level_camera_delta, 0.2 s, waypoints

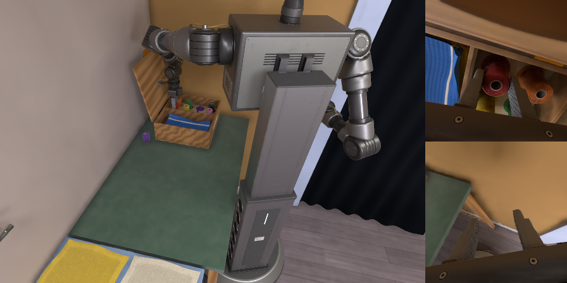R 452 781 1185, -24 72 66, 93 -2 36, 50. L -176 855 1312, 0 100 0, 13 0 99, 36. Base. Camera 969, 4 65 76, 100 -6 0

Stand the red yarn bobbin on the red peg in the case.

R500500500 L500505499500500500490
